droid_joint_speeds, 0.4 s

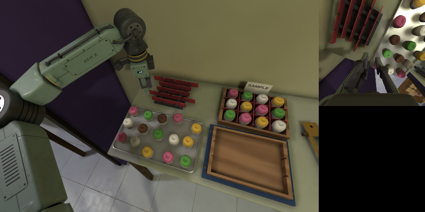R joints -57 100 78 97 -102 -101 24, 728 66 136, -1 0 -100, -92 -40 1, 18. Torso joints 620. Base. Camera 381 -157 584, 50 27 -82, 31 -94 -12

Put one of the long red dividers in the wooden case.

[0.43, -0.11, 0.15, -0.30, 0.18, 0.09, 0.60, 0.85, -0.001, 0.000, 0.000, 0.000]
